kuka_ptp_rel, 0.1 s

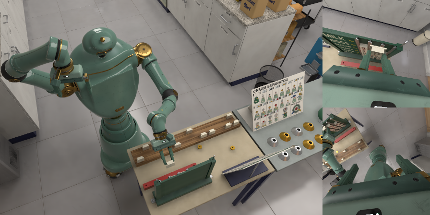R joints 170 33 -117 82 -100 153 -173, 338 -221 633, 5 -1 -100, -43 -90 -1, 110. L joints 70 5 -48 80 54 -102 69, 665 27 286, 70 -12 -70, -17 -98 0, 31. Torso joints 350. Base. Camera 1067 -273 1364, -51 33 -79, 54 84 0

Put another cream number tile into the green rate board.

L: PTP_REL {A1 2.33, A2 -2.66, A3 -1.50, A4 -5.74, A5 -0.97, A6 3.39, A7 -0.98}
L: GRIP(19.6)
